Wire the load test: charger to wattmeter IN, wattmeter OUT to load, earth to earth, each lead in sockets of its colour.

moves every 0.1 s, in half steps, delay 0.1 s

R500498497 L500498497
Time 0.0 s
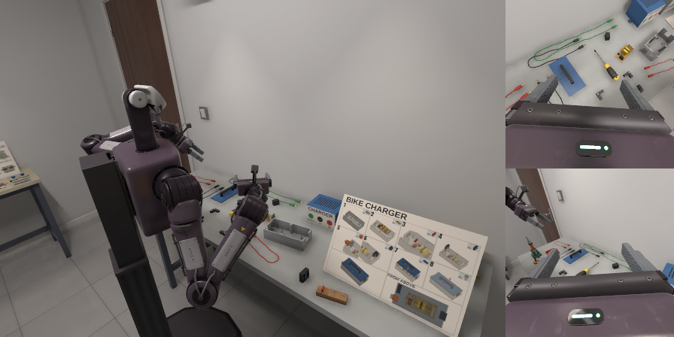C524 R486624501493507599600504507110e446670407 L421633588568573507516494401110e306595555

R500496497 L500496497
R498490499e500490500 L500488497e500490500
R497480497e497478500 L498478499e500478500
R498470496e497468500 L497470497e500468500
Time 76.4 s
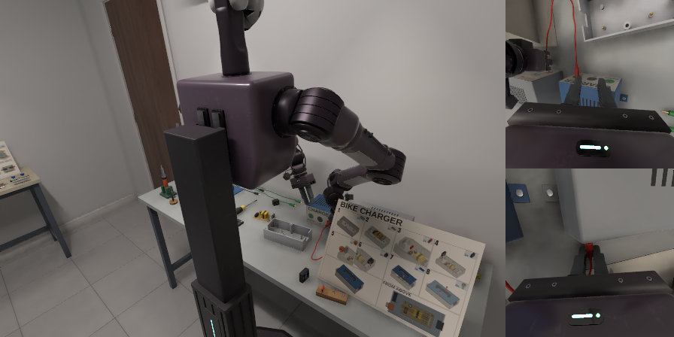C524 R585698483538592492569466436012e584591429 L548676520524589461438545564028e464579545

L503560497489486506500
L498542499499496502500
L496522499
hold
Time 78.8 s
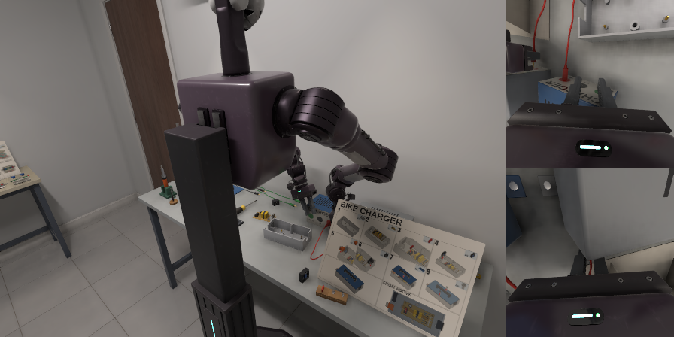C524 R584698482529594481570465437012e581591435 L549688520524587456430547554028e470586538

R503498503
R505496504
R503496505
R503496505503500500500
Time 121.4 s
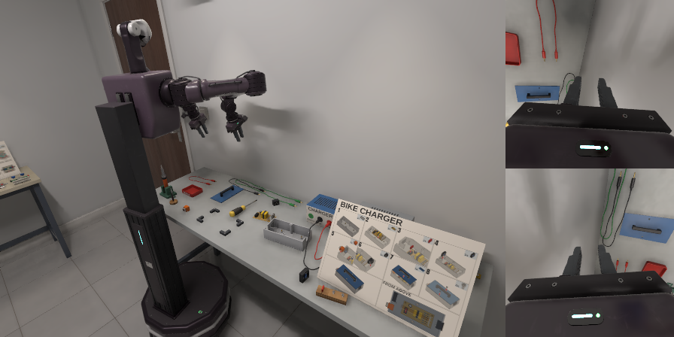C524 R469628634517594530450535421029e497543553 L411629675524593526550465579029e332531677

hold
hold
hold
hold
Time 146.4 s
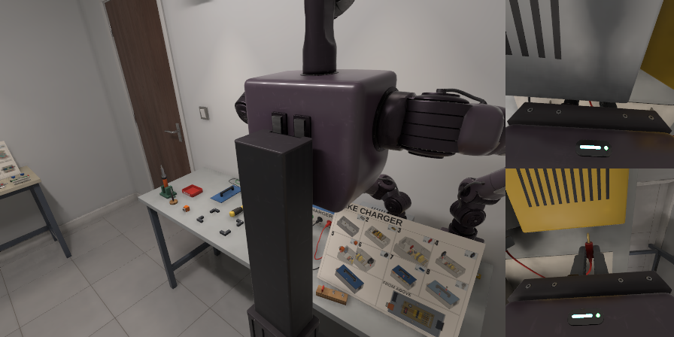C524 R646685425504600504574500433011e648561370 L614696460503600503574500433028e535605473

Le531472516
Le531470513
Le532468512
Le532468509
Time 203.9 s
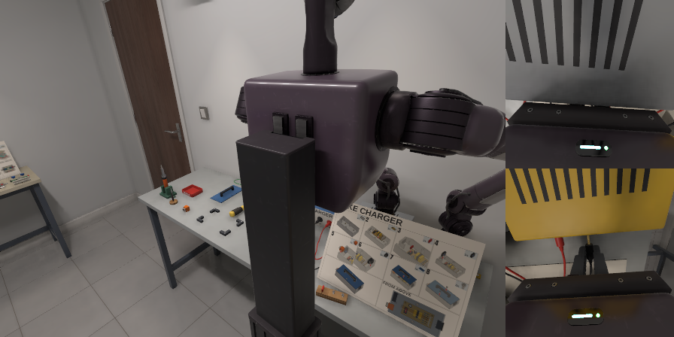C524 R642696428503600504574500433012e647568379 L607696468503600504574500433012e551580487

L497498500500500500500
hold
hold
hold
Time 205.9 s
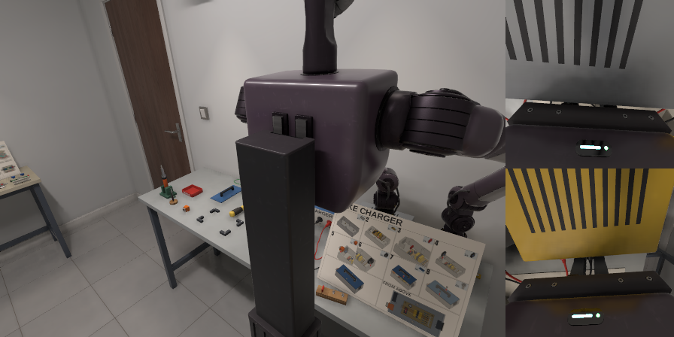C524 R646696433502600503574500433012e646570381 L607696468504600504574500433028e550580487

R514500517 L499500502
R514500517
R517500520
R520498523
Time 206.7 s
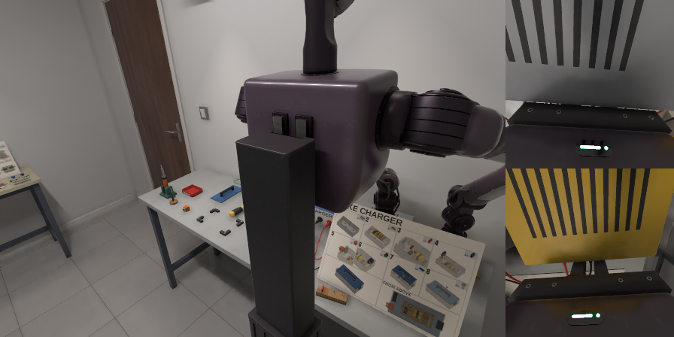C524 R647696433502600502574500433012e646570382 L607696468503600504574500433028e551580487

hold
hold
R497498500503500497500
R494498498503500497516
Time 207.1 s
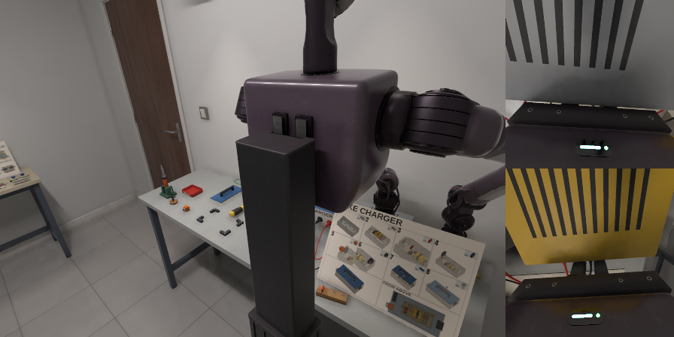C524 R647696433502600503574500433012e646570382 L607696468503600504574500433028e550580487

hold
hold
hold
hold
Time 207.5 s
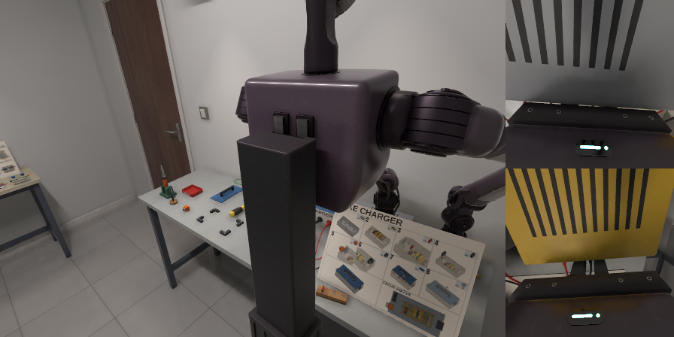C524 R647696433503600504574500433017e646570381 L607696468504600504574500433028e550580487

R497498497
R498494499 L497494500
R497474500 L497474500
R499446502 L499446502
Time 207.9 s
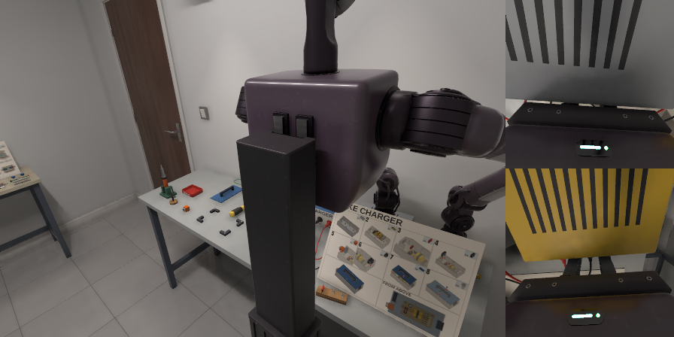C524 R646695433503600504574500433028e646570380 L607695468504600504574500433028e550579488

R499418502 L497420503
R497402500 L497402503
R499394502 L497394503
R499392502 L499394502
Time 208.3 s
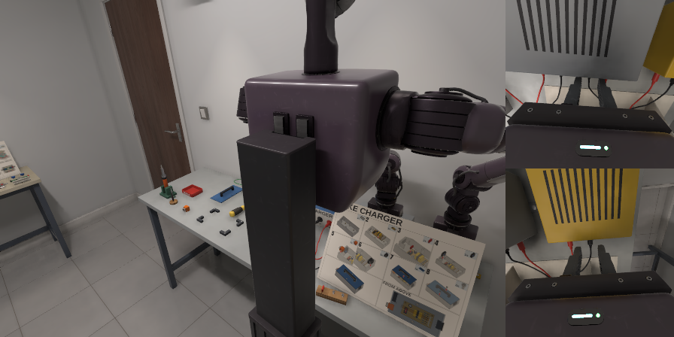C524 R647677433503600504574500433028e649561374 L607677469504600504574500433028e549570496

R499390502e508446472 L500392503
R497392500e505446478 L500392503
R499392502500502500500 L499392504e498438517
R497394500500506500500 L498394506500496500500e504420511
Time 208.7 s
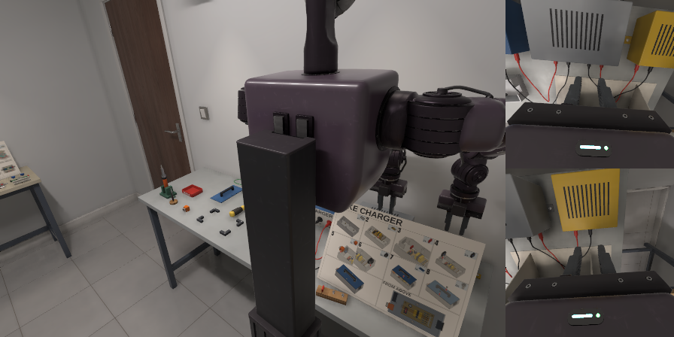C524 R647652433503600504574500433028e651549366 L608653470504600503574499433028e547558503

R493402502503522500500 L495406515501478496500e497416513
R490418502505540497500 L492426528502460491500
R488450505510556495500e498488496 L487460536502446489500e476454519
R485482505513564498500e499508489 L483490538499436486500e472478521
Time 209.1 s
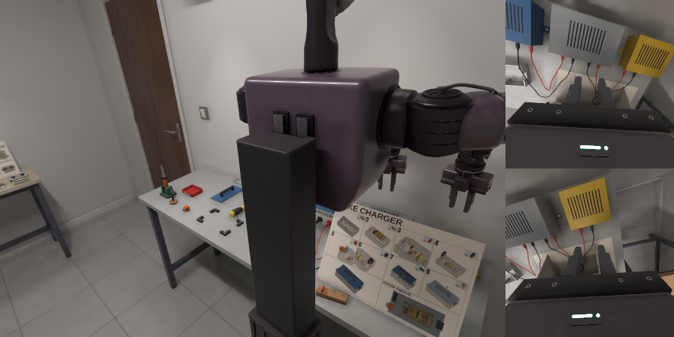C524 R646633434507600507557502418028e651541360 L608634474508600506587496450028e545542507

R485494505514566499500 L479496537497434485500e464502527
R485496505517566499500 L474494530497434485500
R485494505518566500500 L468486525497434482500
R485494503519568503500 L463482524496434480500
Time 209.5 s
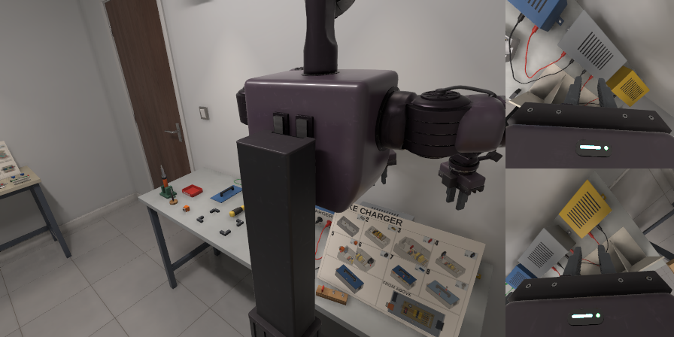C524 R643631435513598514510513401028e650542357 L603633482516598510599484499028e537540513

R483494501519566503500 L463484524493434481500
R485494503519564503500 L467488527491434479500
R486496504520562504500e503502497 L472490529491438479500
R486496504522558505500 L476492527490444481500
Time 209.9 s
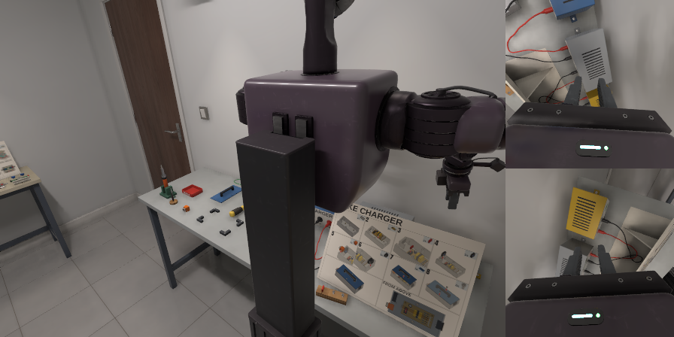C524 R641630436520596520461526412028e649545355 L596629488524596515583471548028e525543520

R489496504517546504500 L482496521492456485500
R492496501510532504500 L487496515495468490500
R494496500506516502500 L492498506497484495500
hold
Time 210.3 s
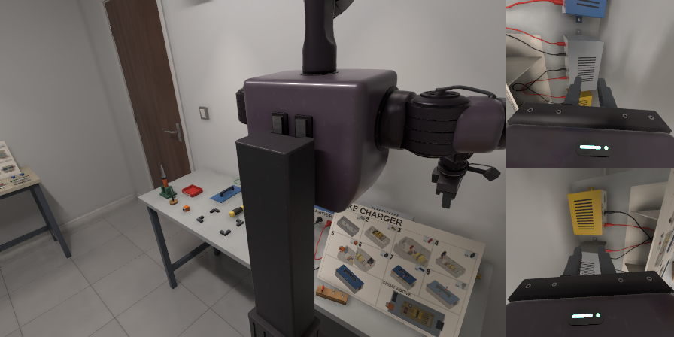C524 R639630437524594524436534431028e649545354 L593628492529594518562467572028e517545522

hold
hold
B500502500
B501507500
B501514500
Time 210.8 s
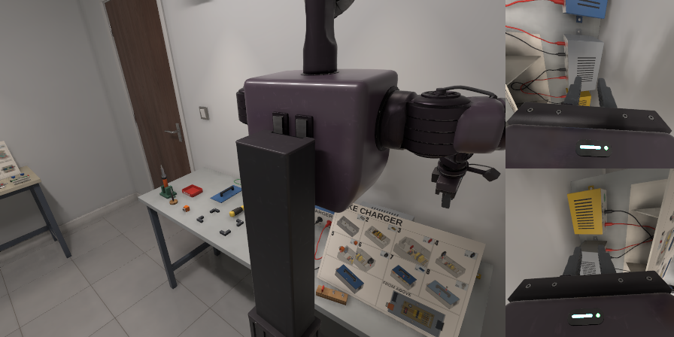C524 R639630437523594525435534432028e649545354 L593629492529594518561467572028e516545523

B502522500
B503530500
B504537500
B505543500
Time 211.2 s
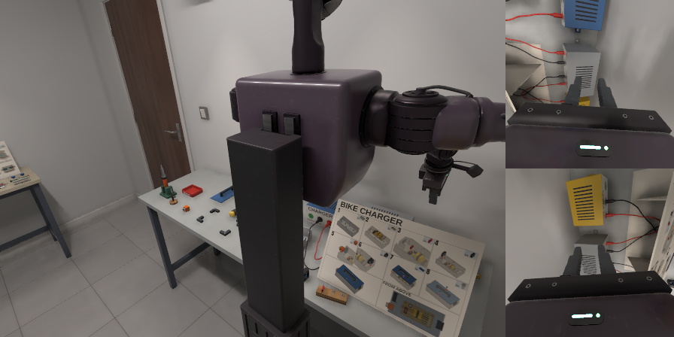C524 R632630445524594525435534432028e643545361 L585629501529594518561467572028e509545530

B506548500
L498498499 B506552500
R497500497 B506556500
B506560500
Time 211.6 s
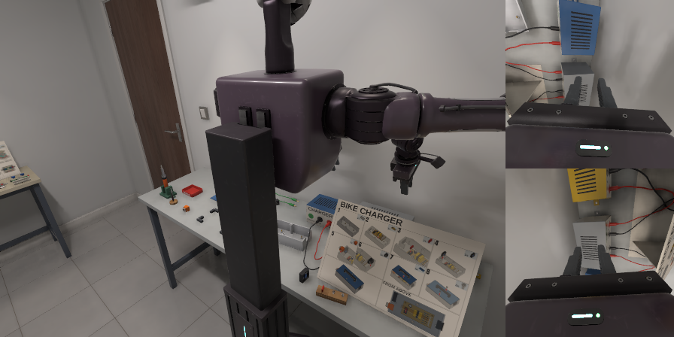C524 R618630463524594525435534432028e630545377 L571629518529594518561467572028e496545546

B507563500
B507564500
B507564501
B507563501
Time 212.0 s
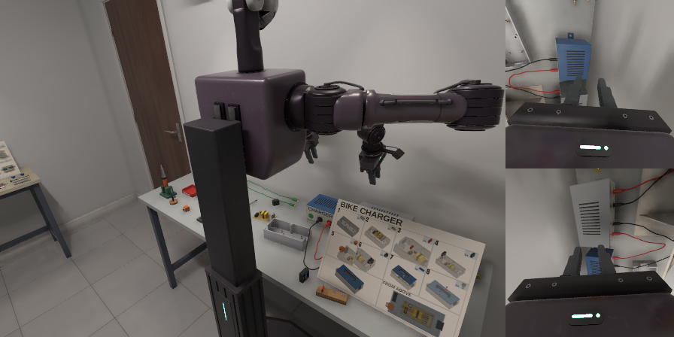C524 R599630485524594525435534432028e612545399 L553629540529594518561467572028e478545568

B507562500
B507560500
B506557500
B506554500
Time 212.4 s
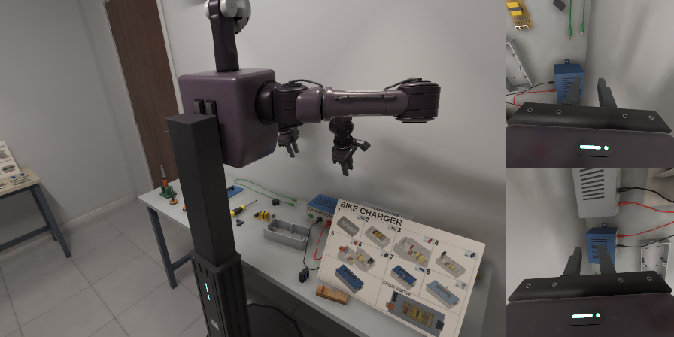C524 R581630506524594524435534432028e594545420 L535629562529594518561467572028e461545590

B505550500
B505544500
B504538500
B504531500
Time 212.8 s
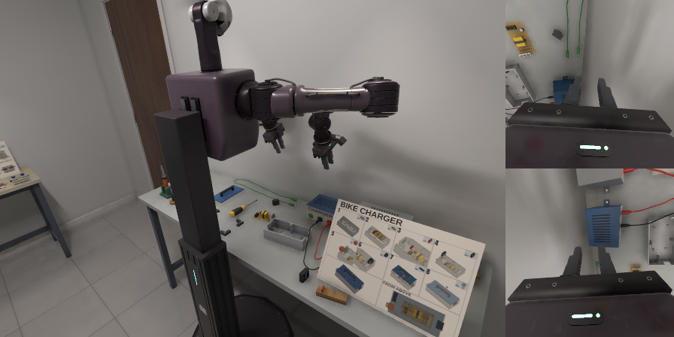C524 R567630523524594524435534432028e580545438 L521629579529594518561467572028e446545607

B503524500
B502517500
B501509500
hold
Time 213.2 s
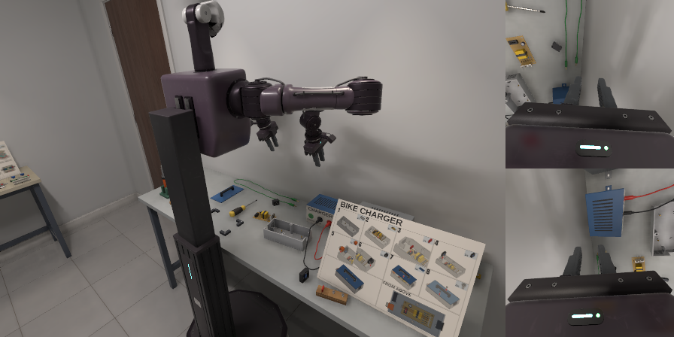C524 R561630531524594524435534432028e572545447 L515629586529594518561467572028e439545616

hold
hold
hold
hold
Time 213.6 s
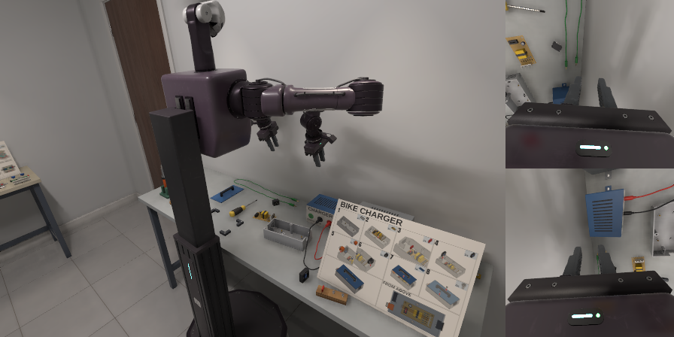C524 R562630530524594525435534432028e572545447 L516629585529594518561467572028e439545616

hold
R484516515496500502500 L488510511
R474534527495500503500 L480522520502500501500
R462552544492500506500 L473534535
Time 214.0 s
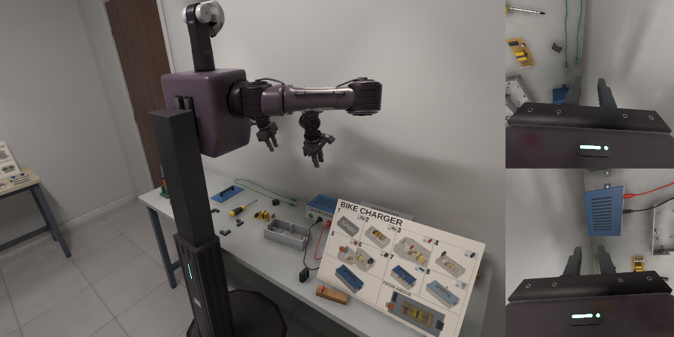C524 R560632533522595523435532431028e573546450 L514630587529594518561467572028e438545617

R456564554489500506500 L466542542502500501500
R449568559488498508500 L461548545503500503500
R448568558488498508500 L461550548504500501500
R449570556488500508500e476538604 L460552547504500501500
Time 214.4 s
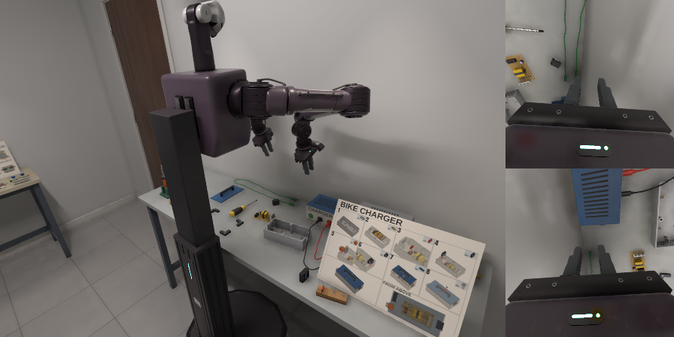C524 R550647545517597515434522428028e574552471 L507640597527594520562467571028e429549618

R450570558488500508500e466536603 L460550547503500503500
R452570559488500508500 L460550547503500503500
R452570556488500508500 L460552547e467510498
R453572555491498508500 L462550547503500503500
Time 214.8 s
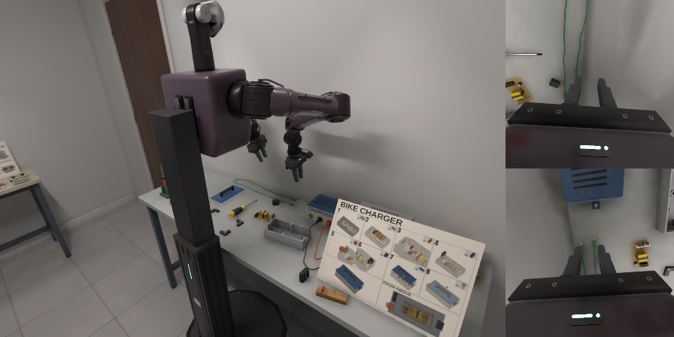C524 R540663558510599505433510427028e566561494 L499652608525594522563466570028e419553619

R456574551491498508500 L464548545
R467578538492500506500 L466544539504502501500
R482580524 L470538535
R494566510499500502500 L479528524502500501500
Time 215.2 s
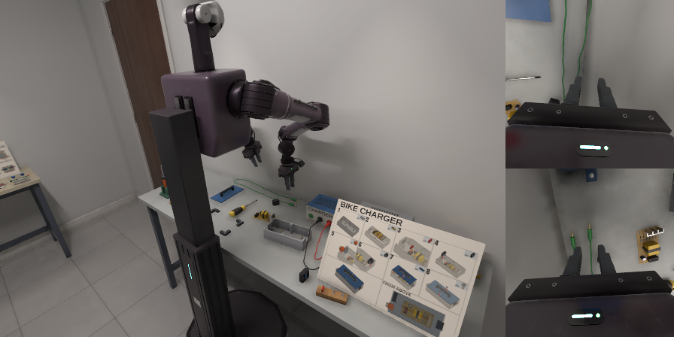C524 R531681569505600497433501426028e552572510 L491663619524594524564466569028e413556618

R501546498 L487518515
R504522495 L493508505
hold
R501498498
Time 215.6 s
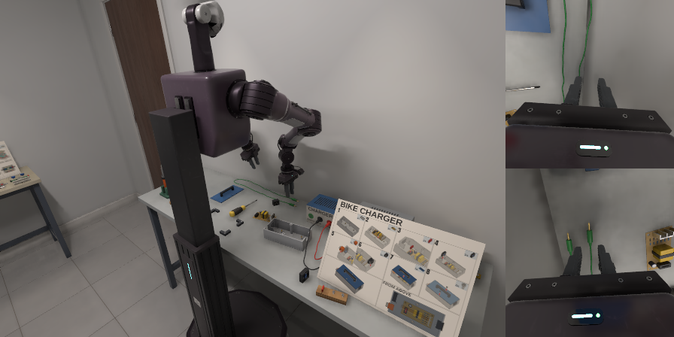C524 R531690570504600497433501426028e546578513 L488667622524594524564466569028e411557618

hold
hold
hold
R501498496 L503498497
R502498494 L504498495
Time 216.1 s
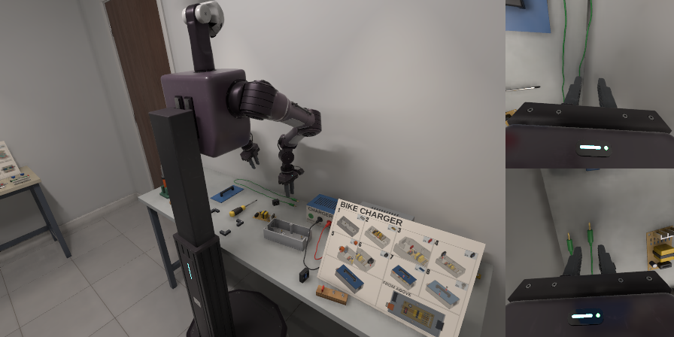C524 R531690570505600497433501426028e546578513 L488667622524594524564466569028e411557618

R502498494
L501498496
hold
hold
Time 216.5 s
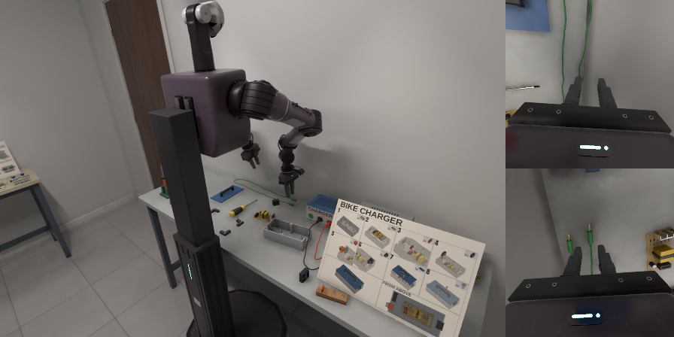C524 R531690570505600497433501426028e546578513 L489667622524594524564466569028e411557618

R502522494500504500500
R507548492500506500500
R505556491
R504552493500502500500
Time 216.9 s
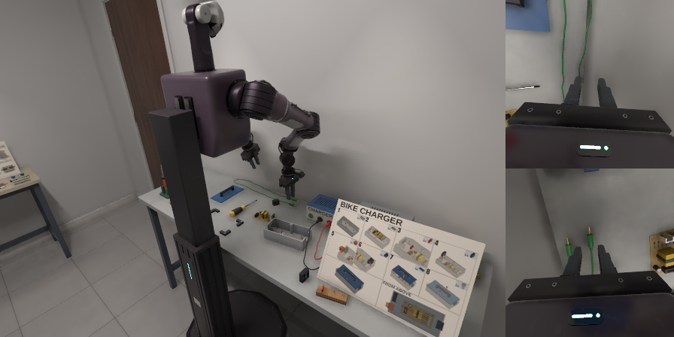C524 R532695569504600497431501427028e544581513 L488667622524594524564466569028e411557618

R502540494
R501524496503500500472
R500510497
hold
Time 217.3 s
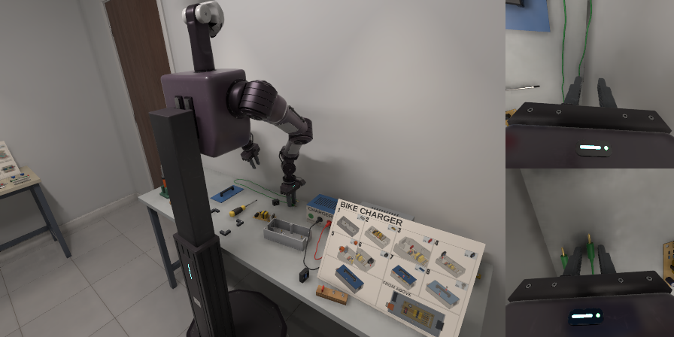C524 R532705569504600497431501428028e538586514 L488667622524594524564466569028e411557618

R500498497500502500500
hold
R500498497500500500500
R500494497
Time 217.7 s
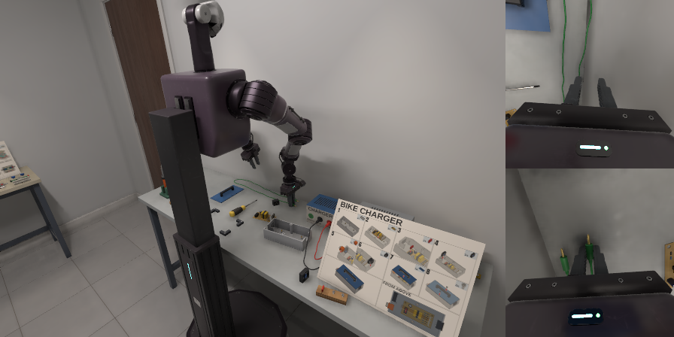C524 R533705569504600497430501428012e537587514 L489667622524594524564466569028e411557618

R497474495e515482505
R495448493 L502498494
R494424492 L517502480499500502500
R489406491 L534506463494500500500
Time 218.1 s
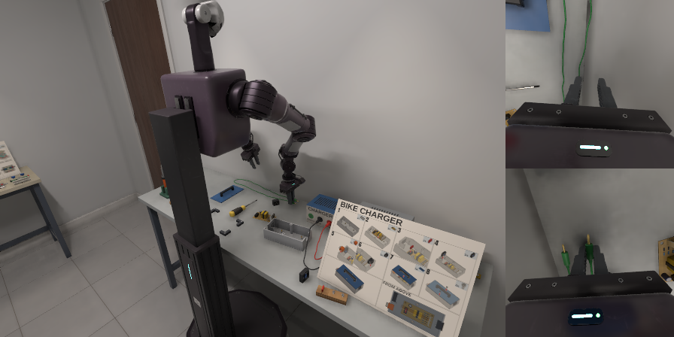C524 R532699569505600497430501428011e542583514 L489667622524594524564466569028e412557618

R489396491 L553512448492500501500e562516498
R484398488499504502500 L566516438492500501500e579520494
R464408480500514500500 L577516435490500499500
R442422469500526500500e514478496 L580516435489500501500
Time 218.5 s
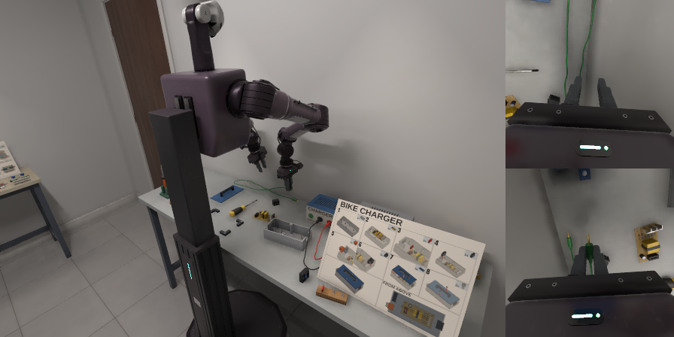C524 R529678567504600497430501429011e553573509 L500670611523595519564470571028e424561617

R423442460501534498500e504474511 L580514435489500501500
R413458454501538498500e495466524 L579514433489502501500
R413462457500540500500e486462535 L571516430487502500500
R422462462500538500500e483456538 L565520424487500500500
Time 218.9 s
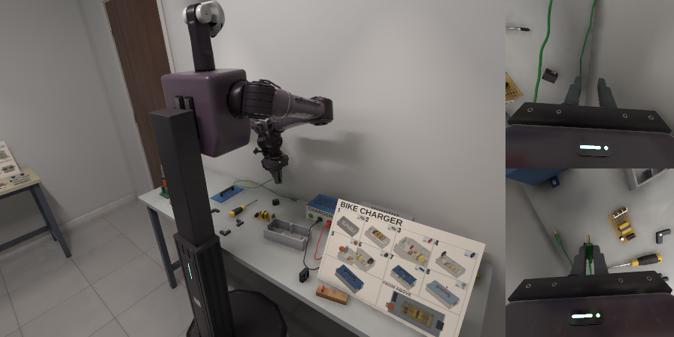C524 R514664559505600498415503448011e555566510 L518674597522597510565477573028e442567612

R440468472500530500500e481462534 L557528428490500499500
R459474480500522500500e483470525 L548536438492500501500
R479486490e491482513 L531540464
R494496495 L517534486
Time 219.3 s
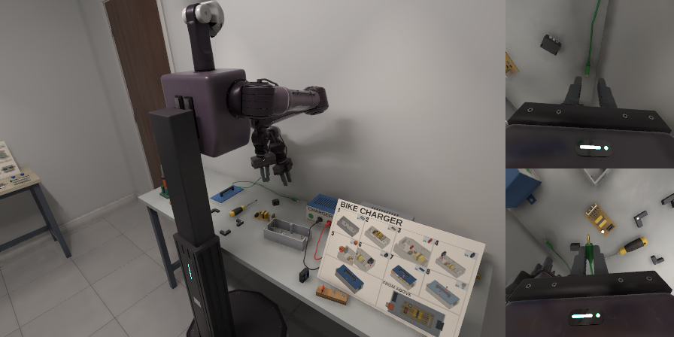C524 R500657553505600497405503469011e552558518 L531681582522598502565484575028e455574602

L505520497
hold
hold
hold
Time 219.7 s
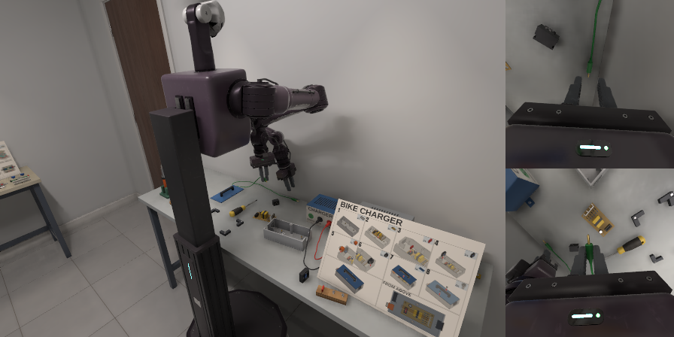C524 R499657553504600497405503470011e551557518 L533686580522598502565484575028e458577599

hold
L498498499
L497500500
hold
hold
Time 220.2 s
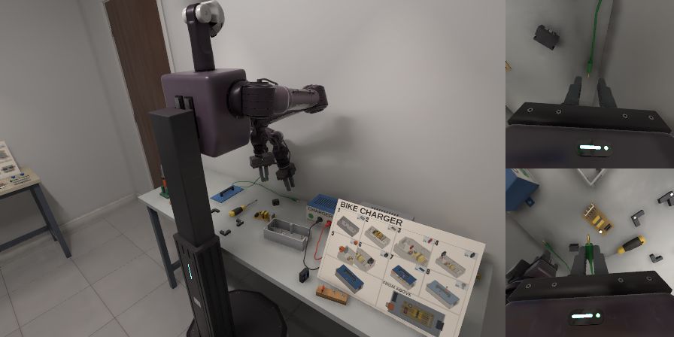C524 R499657553504600497405503470011e551557518 L533686580522598502565484575028e458577599

hold
L501516498
L504536498
L508552499
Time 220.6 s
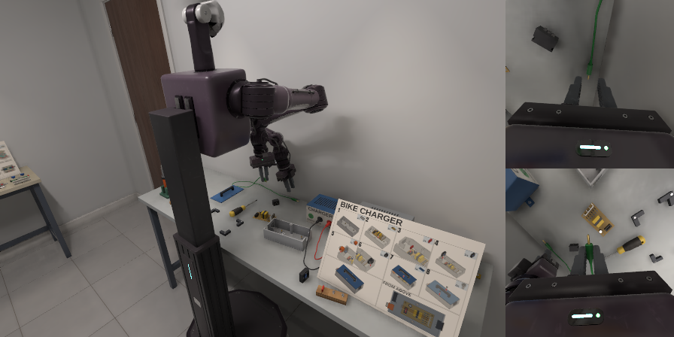C524 R499657553504600497405503470011e551557518 L533689581522598502565484575028e458578598

L510558501
L511550499
L508538499
R498498499 L504526498
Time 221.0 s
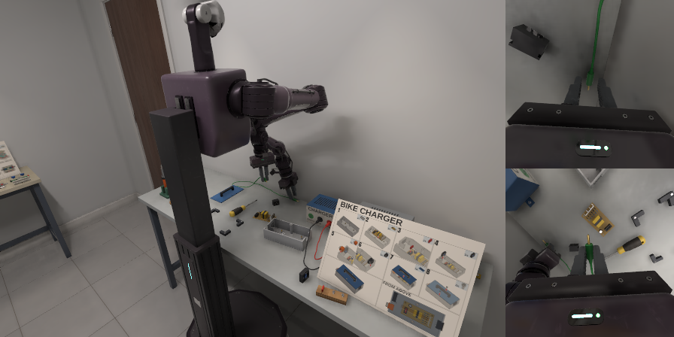C524 R499657553504600497405503470011e551557518 L536701581522598502565484575028e462585589

L498518499500500500472
L498508499
hold
hold
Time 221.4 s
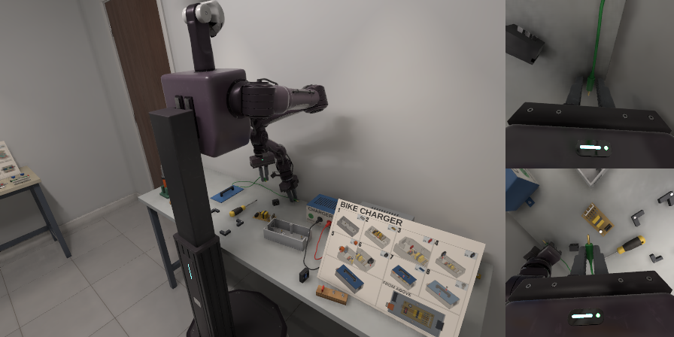C524 R499657553504600497405503470011e551557518 L536704581522598501565485575016e464587585

hold
hold
L498494499
L496476502
L490454505
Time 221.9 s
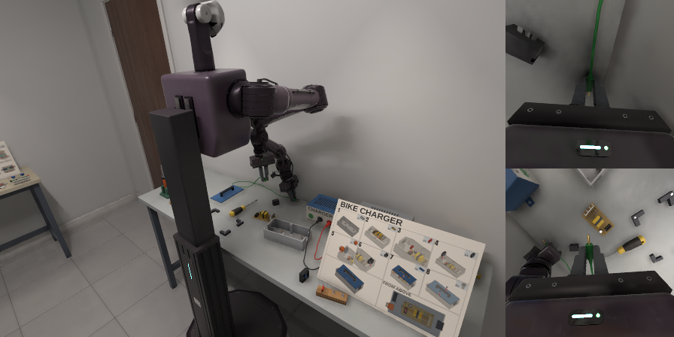C524 R499657553504600497405503470011e551557518 L536703581522598501565484575012e464587585

L487430510e480458554
L482414511e476448558
L482408511e473448553
R498494499 L484406510e474450546
